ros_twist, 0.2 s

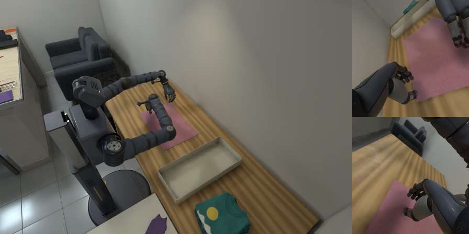R 457 201 878, 0 -1 -100, 14 99 -1, 30, tips 15 25 124, 21 69 126, 4 69 125, -12 70 122, -27 71 109. L 661 246 872, 0 0 -100, -9 100 0, 29, tips 15 -24 124, 21 -68 125, 4 -69 125, -12 -69 122, -28 -71 109. Base. Camera 27 -858 1896, 39 61 -69, 84 -54 0

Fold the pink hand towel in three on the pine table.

right_twist: {linear: {x: -0.038, y: 0.129, z: -0.025}, angular: {x: -0.01, y: 0.01, z: 0.06}}
right_gripper: {position: 0.030}
right_thumb: {thumb_x: 0.000, thumb_y: 0.000, thumb_z: 0.000}
right_index: {index_x: 0.000, index_y: 0.000, index_z: 0.000}
right_middle: {middle_x: 0.000, middle_y: 0.000, middle_z: 0.000}
right_ring: {ring_x: 0.000, ring_y: 0.000, ring_z: 0.000}
right_little: {little_x: 0.000, little_y: 0.000, little_z: 0.000}
left_twist: {linear: {x: -0.010, y: 0.018, z: -0.011}, angular: {x: 0.00, y: 0.00, z: -0.08}}
left_gripper: {position: 0.030}
left_thumb: {thumb_x: 0.000, thumb_y: 0.000, thumb_z: 0.000}
left_index: {index_x: 0.000, index_y: 0.000, index_z: 0.000}
left_middle: {middle_x: 0.000, middle_y: 0.000, middle_z: 0.000}
left_ring: {ring_x: 0.000, ring_y: 0.000, ring_z: 0.000}
left_little: {little_x: 0.000, little_y: 0.000, little_z: 0.000}
cmd_vel: {linear: {x: 0.000, y: 0.000}, angular: {z: 0.00}}
